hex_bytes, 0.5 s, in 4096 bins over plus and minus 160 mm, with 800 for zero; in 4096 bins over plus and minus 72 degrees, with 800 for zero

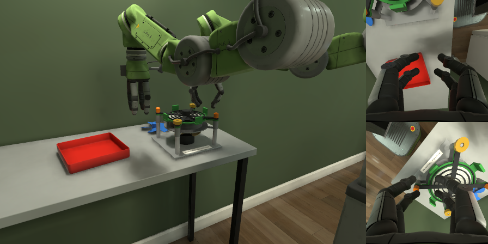R 85 200 801, -1 100 0, -96 0 27, 37, tips 18 -29 147, 18 24 147, -18 24 147, -18 -24 147. L -139 200 717, 0 100 0, 35 0 -93, 38, tips 18 29 147, 18 -24 147, -18 -24 147, -18 24 147. Base. Camera 1205, 1 32 95, 100 -2 0

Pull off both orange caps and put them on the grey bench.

6FD72A8028067FA9CEC388008087F480080080080080080080080080098C534801807800C11C2F8007EA7FA8008018008008018008007FF800800800800
